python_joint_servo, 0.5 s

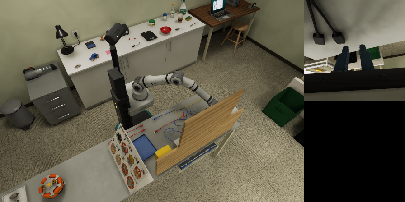R joints 52 56 68 38 32 -62, 595 -579 45, 54 -18 -82, 32 95 0, 20. Torso joints 420. Base. Camera -477 -1094 1481, 33 53 -78, 85 -53 -1
arm.servo_j([0.916, 0.971, 1.195, 0.664, 0.552, -1.090])
arm.gripper.move(0.020)
torso.move(0.420)
base.move(0.000, 0.000, 0.000)

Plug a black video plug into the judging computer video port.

arm.servo_j([0.916, 0.946, 1.188, 0.633, 0.577, -1.055])
arm.gripper.move(0.030)
